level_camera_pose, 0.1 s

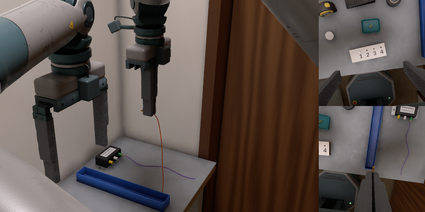R -19 357 784, 0 100 0, 46 0 89, 2. L -143 353 568, 0 100 0, 46 0 89, 128. Camera 1450, 1 40 91, 100 -1 0
R495589446500600500546500589002 L464588392500600500546500589128

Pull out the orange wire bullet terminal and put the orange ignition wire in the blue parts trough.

R495588445500600500546500589000
